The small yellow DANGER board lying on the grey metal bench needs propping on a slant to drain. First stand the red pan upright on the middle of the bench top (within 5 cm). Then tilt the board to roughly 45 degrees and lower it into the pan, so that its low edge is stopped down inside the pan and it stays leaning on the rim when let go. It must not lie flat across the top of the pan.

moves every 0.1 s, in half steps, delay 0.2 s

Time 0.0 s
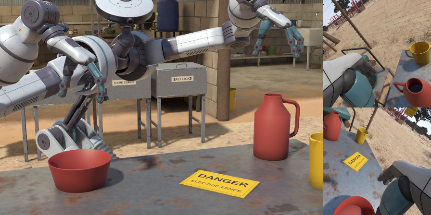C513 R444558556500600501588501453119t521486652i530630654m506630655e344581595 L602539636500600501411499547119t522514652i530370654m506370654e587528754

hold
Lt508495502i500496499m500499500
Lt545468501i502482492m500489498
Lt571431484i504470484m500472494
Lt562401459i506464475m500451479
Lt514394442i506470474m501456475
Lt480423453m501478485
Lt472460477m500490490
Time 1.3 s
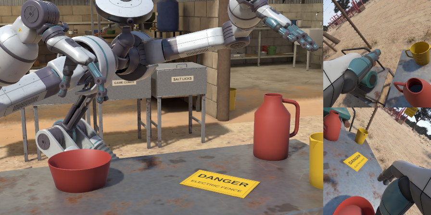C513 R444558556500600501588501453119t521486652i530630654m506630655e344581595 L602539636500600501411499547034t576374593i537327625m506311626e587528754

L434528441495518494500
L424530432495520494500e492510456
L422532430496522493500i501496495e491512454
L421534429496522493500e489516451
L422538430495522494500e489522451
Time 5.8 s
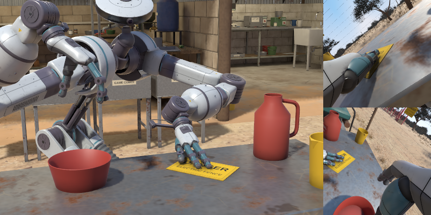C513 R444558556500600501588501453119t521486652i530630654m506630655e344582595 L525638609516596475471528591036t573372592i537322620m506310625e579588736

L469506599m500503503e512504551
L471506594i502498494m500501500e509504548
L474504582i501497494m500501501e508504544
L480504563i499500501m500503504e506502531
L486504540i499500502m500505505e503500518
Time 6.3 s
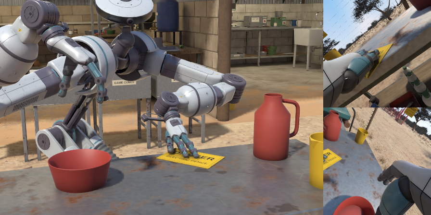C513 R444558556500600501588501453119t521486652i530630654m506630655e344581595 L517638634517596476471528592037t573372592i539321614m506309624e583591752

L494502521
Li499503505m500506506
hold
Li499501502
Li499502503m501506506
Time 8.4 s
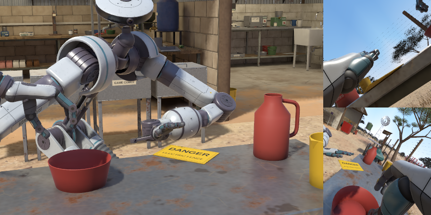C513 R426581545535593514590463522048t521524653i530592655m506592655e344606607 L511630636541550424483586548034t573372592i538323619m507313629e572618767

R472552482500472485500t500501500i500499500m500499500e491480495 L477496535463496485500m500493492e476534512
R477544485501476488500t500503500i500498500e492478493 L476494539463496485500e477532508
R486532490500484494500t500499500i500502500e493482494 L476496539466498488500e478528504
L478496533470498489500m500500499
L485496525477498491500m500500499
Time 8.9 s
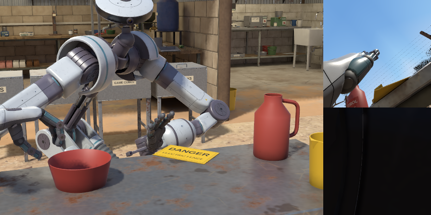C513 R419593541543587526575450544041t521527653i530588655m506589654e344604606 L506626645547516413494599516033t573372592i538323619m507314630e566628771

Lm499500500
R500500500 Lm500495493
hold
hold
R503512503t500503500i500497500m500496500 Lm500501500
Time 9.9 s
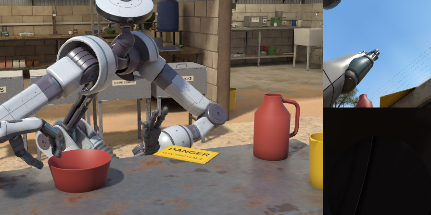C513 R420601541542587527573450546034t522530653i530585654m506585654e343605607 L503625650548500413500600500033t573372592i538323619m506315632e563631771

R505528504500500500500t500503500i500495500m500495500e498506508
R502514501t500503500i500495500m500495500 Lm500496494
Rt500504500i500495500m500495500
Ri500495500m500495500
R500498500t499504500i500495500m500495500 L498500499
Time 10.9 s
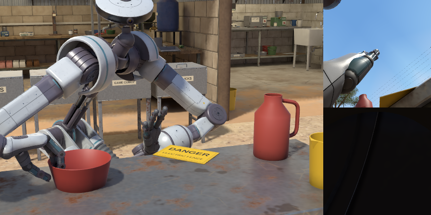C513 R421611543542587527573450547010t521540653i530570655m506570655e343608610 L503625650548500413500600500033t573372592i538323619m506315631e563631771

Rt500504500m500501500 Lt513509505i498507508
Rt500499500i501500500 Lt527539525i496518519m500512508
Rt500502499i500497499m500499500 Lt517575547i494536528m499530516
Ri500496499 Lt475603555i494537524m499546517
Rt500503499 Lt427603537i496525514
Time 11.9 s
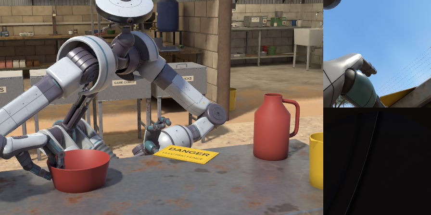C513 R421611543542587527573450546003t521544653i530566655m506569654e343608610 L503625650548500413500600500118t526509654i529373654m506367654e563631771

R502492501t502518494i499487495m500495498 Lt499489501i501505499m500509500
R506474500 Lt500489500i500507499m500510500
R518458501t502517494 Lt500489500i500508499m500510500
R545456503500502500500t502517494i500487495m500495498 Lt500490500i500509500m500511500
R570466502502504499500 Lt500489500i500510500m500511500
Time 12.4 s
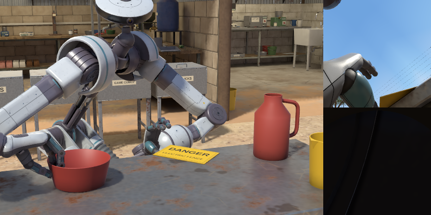C513 R422609542542587527573450546000t521546652i529565654m506567654e343607609 L503625650548500413500600500101t522501653i530382655m506379654e563631771

R591480501501508498500i500488495e515490477 Lt500489500i500511500m500511500
R599492502501510498500e514492479 Lt500490500i500511500m500511500
R603496503501508498500e519492476 Lt500491500i500511500m500511500
R603496503501508496500e524492474 Lt500491500i500511500m500511500
R604498501501510496500e522490475 Lt500492500i500511500m500511500
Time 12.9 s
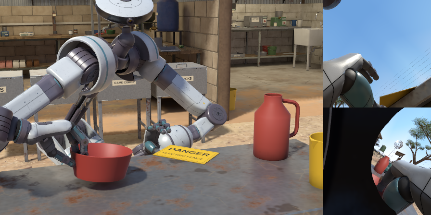C513 R441602543542587525576451543000t521546652i531564654m505568654e346604603 L503625650548500413500600500067t522485653i530398654m506396654e563631771

R603498503499510496500e522486473 Lt500491500i500510500m500511500
R603498503499510498500 Lt500492500i500505500m500505500
R601498502499510496500 Lt500497500i500503500m500505500
R596504501501508496500 Lt500501500m500501500
R581512501501508496500t503517494m501493496e522480475 Lt500495498i500506499m500503499
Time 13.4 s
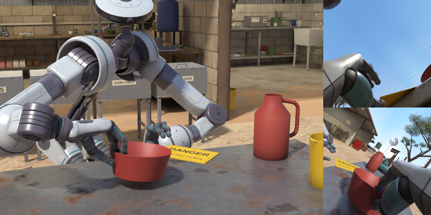C513 R469602543544587522579451537000t521546652i531564654m505568654e353599595 L503625650549500413500600500038t521472653i530414655m506412654e563631771

R554522501 Lt500498500i500501500m500501500
R529532502 Lt500495500i500502500m500501500
R513534499 Lt501491499i500504499m500503500
R507528498 Lt500501500i500498500m500500501
R502518501 Lm500499500
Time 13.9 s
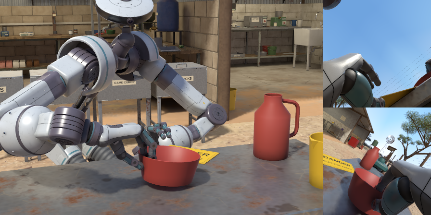C513 R487607544545587520580450533000t521546652i531564654m506568654e358595589 L503625650549500413500600500032t522468653i530417654m506415654e563631771

hold
R500500500
hold
R500502500t503511497i499492497m500496498
R500500500t501503499i500498499m500499499
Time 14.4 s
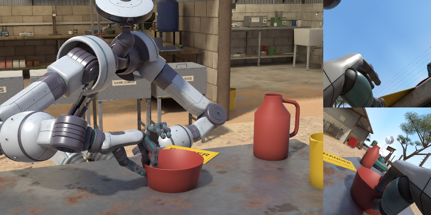C513 R488610544546586520580450533000t521547652i531564654m506567653e359596589 L503625650548500413500600500034t521469653i530415654m506415654e563631771

Rt500499500i500501500m500501500
hold
R500498500t500499500
Rt500499500i500500499m500501500
R498492499t500497500i500503500m500503500
R492474498t501492500i500512500m500508500
R489452495t501488500i499516500m500511500
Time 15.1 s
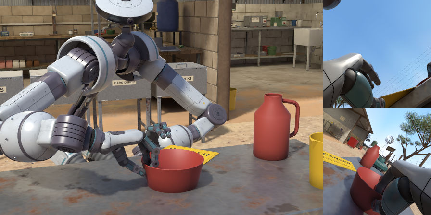C513 R488610544546586520580449533003t521544652i531566654m506570654e359596589 L503625650548500413500600500034t521469653i530415654m506415654e563631771

R487434494t501487501i499516500m500512501e496474491
R485430494t500491501m500509501
R487442496
R492458498t500499500m500503500
R497480497
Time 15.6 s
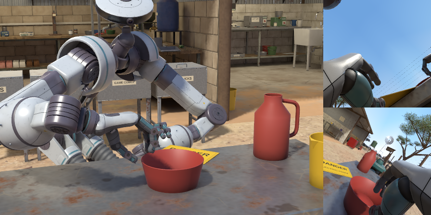C513 R485596542547586520580449533035t521530653i530585654m506584654e358593588 L503625650548500413500600500034t521469653i530415654m506415654e563631771

R498494499
R500500500
hold
R496498499 L501500496t500498500i500501500m500501500
R482488499 L510500480t500495500i500504500m500504500
R464476496 L521500462e507490477
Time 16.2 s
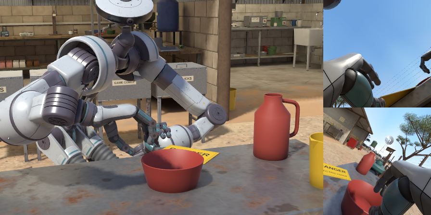C513 R484592542546586520580449533036t521530653i530586654m506587654e358591587 L503625650548500413500600500034t521469653i530415654m506415654e563631771

R442460494 L526500453t500496500i500504500m500504500e509486469
R424448490 L527500451t500497500i500504500m500504500
R415442492 L523498457t500497500i500504500m500504500
R413440492499500502500e484502512 L518498466t500497500i500504500m500504500
R413440492e485494508 L509498482t500497500i500504500m500504500
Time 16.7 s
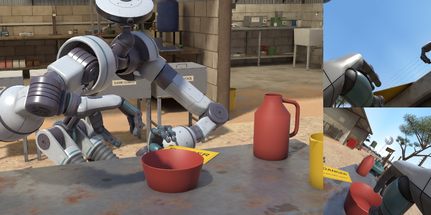C513 R472583541547586520580449533036t521530653i530586654m506587654e356594590 L508625640549500413500600500023t522463653i530420654m506420654e564629765

R411440491 Lt500497500i500504500m500504500
R410438493 Lt499496500i500504500m500504500
R413440492 Li500504500m500504500
R423446492 Lt500496500i500505500m500504500
R435454494 Lt500496500i500505500m500504500
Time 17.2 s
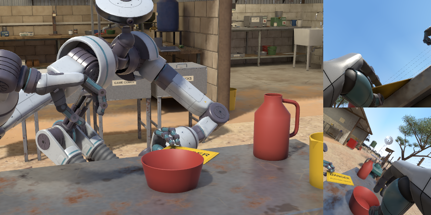C513 R449567538547586519580449533036t521530653i530586654m506587654e353595593 L510625636548500413500600500012t522459653i530426654m506426654e564629763

R456468495 Lt500496500i500505500m500505500
R476482497 Lt500496500i500505500m500505500
R490494497 Lt500501500i500502500m500502500
R498498499 Lt501494498i500503498m500500499
Lt501488496i500506497m500501498
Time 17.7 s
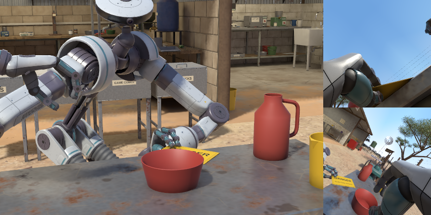C513 R434557537547586519580450533036t521530653i530586654m506587654e353593592 L510625636548500413500600500001t521454653i530433655m506433655e564629763

L500500500t502484495i500508497m500503498
R500500500 L500494500t501486495
L500472500i499509496m500505498e509486496
L501444498e517478492
L497418495e520472489
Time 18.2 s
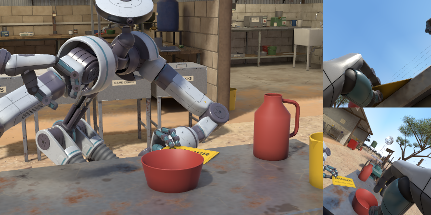C513 R433557537546587519580450533036t521530653i530586654m506587654e353592592 L510624636548500413500600500000t522452653i530434654m506433654e564629763

L496404493502502501500i500509497e521470485
Re495496503 L495392488501504502500e523464479
L494392484503504505500e521462471
L491390474504506507500e517458457
L488398461507508512500e513460448
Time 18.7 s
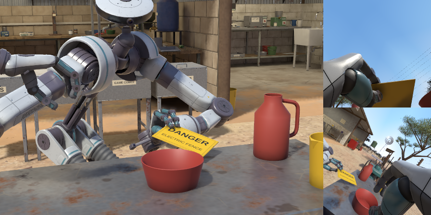C513 R433557537546587519580450533036t521530653i530586654m506587654e353592592 L510603634547502412499600501000t521452652i530433654m505433654e569621760

L484410441511512518500e507462433
L480422425514516523500e501462423
L476438416516518525500e496464422
L477454412518520526500e492466427
L477464412519520528500e489468430
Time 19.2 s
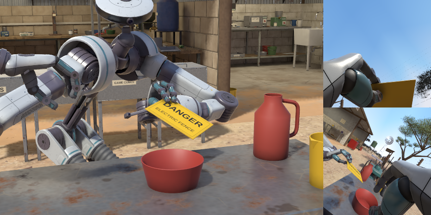C513 R433557537546587519580450533036t521530653i530586654m506587654e352592592 L506578621538516409485598511000t521452652i530433655m505433654e572610744

L477470412519520528500e488468434
L477472412517520528500e487466438
L483476416518518526500e486466442
L486480433513514520500e488472455
L490486455508510515500e492482471
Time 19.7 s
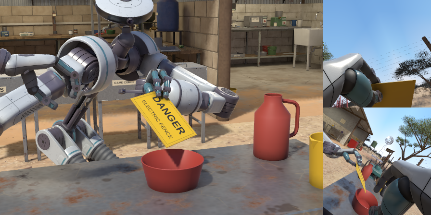C513 R433557537546587519580450533036t521530653i530586654m506587654e352592592 L498569597515539409466588532000t521452652i530433655m505433654e569601725

L498494479504504507500
hold
L502502499
hold
hold
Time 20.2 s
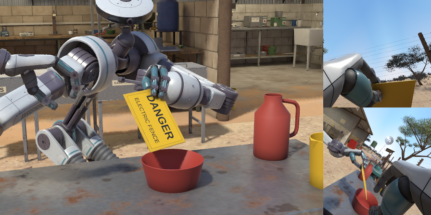C513 R433557537546587519580450533036t521530653i530586654m506587654e352592592 L496566587503547412459581541000t521452652i530433655m505433654e567597718

L500504500498500501500
L502526499493500502500
L507550498487498501500e485556523
L510566495485498500500e482562526
L510568488487498501500e480560525
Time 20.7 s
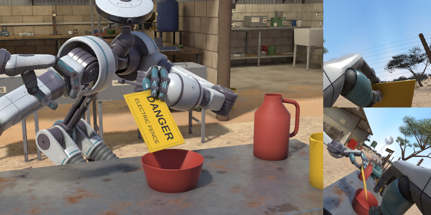C513 R433556537546587519580450533036t521530653i530586654m506587654e352592592 L496568587503545411458582539000t521452652i530433655m505433654e566600719

L513568483e481550522
L514564481i499511496e487536517
L513560483498500499500e489530516
L510554486e488528513
L507542490496500499500e490524512
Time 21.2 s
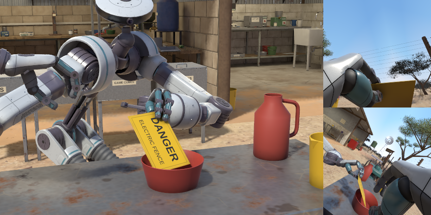C513 R433557537546587519580450533036t521530653i530586654m506587654e352592592 L499585583504537407458585532000t521452652i530433655m505433654e562614725

L504528493496500499500
L501516496
hold
hold
hold
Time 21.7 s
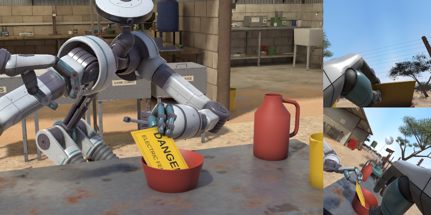C513 R433557537546587519580450533036t521530653i530586654m506587654e352592592 L501595581505535406458586530000t521452652i530434655m505433654e559619727

Lt501494498i500505498m500503499
L499498502t499500500i500501500m500501500
Lt500501500i500499500m500499500
Li500499500
L499498502t500500499i500499500m500499500
L498496506t500501500i500499500m500499500
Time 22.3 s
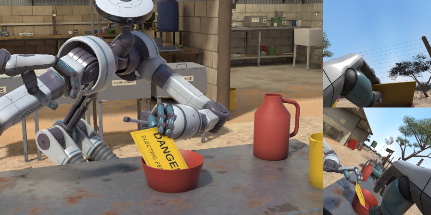C513 R433557537546587519580450533036t521530653i530586654m506587654e352592592 L500595581505535406458586530001t521454653i530433655m505432654e560619727

L493486523t500505500i500495500m500494500
L488472540t501510501i500490500m500491500e514492517
L484458554499500498500t501512501i500487500m500489500e520486518
L483446558t500512500i500487500m500489500e521482514
L481434559t500507500e521476508
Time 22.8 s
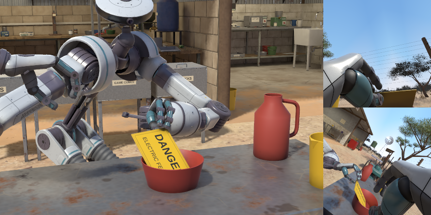C513 R433556537546587519580450533036t521530653i530586654m506587654e352592592 L499590587505535406459586530016t521461653i530425655m505424654e561619729

L482426555t500502500e518470501
L486436542e516472496
L490456528e510480495
L496476513
L499492504m501500500
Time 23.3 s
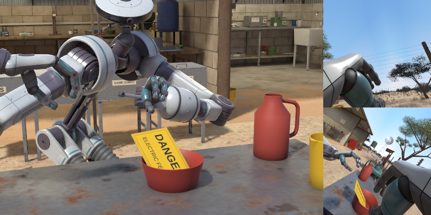C513 R433556537546587519580450533036t521530653i530586654m506587654e352592592 L494574601505535406459586530034t521469653i530415655m505415654e566612731

hold
hold
hold
hold
hold
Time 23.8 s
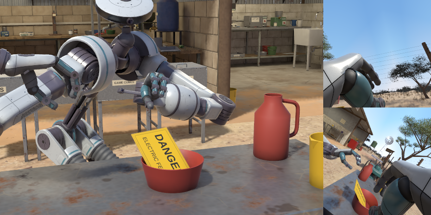C513 R433557537546587519580450533036t521530653i530586654m506587654e352592592 L494572602505535406459586530034t521469653i530415655m506415654e567611730

hold
hold
hold
hold
hold
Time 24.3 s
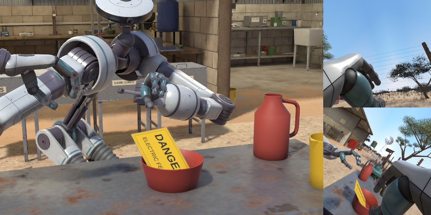C513 R433557537546587519580450533036t521530653i530586654m506587654e352592592 L494572602505535406459586530034t521469653i530415655m506415654e566611730

done
